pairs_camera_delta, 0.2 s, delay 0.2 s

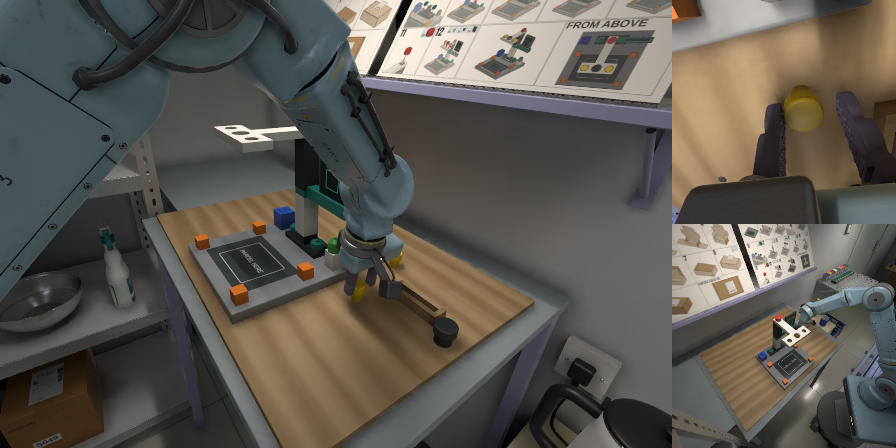R 27 106 567, -15 81 56, 81 -23 54, 37. Camera 392, 5 -89 -44

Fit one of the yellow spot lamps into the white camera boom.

position x=+0 y=+0 z=+0 grip=-37
